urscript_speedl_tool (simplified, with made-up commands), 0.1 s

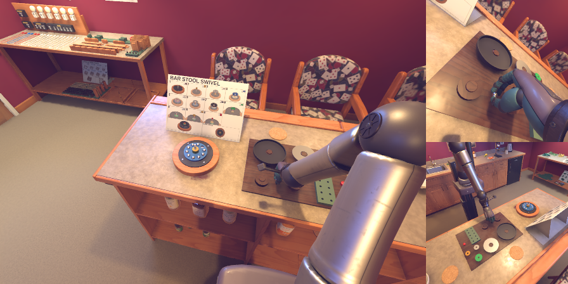R 279 735 462, 0 100 0, 32 0 95, 8, tips 15 36 124, 24 59 125, 6 59 125, -10 40 61, -21 39 55. Base. Camera 774, 0 73 68, 100 0 0

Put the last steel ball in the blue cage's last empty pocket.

speedl(in_tool([0.083, 0.013, -0.088, 0.00, 0.00, 0.00]), a=5)
rq_move(255)
set_thumb([0.000, 0.000, 0.000])
set_index([0.000, 0.000, 0.000])
set_middle([0.000, 0.000, 0.000])
set_ring([0.000, 0.000, 0.000])
set_little([0.000, 0.000, 0.000])
set_base([0.000, 0.000, 0.00])
